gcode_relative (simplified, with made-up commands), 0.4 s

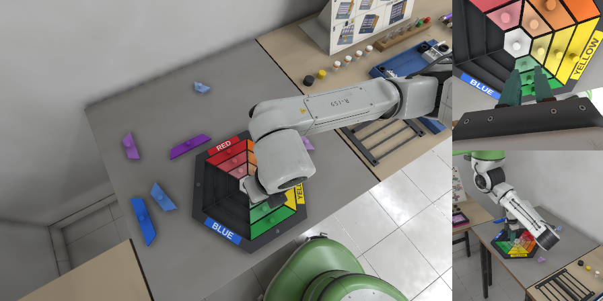R 509 4 67, 0 0 -100, -39 -92 0, 25. Base. Head -45 66. Camera 484 153 607, 29 -29 -91, -71 -71 0

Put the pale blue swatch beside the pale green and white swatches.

G91 G1 X102.1 Y-37.7 Z0.4 A0.0 B0.4 C-12.5 S35.8
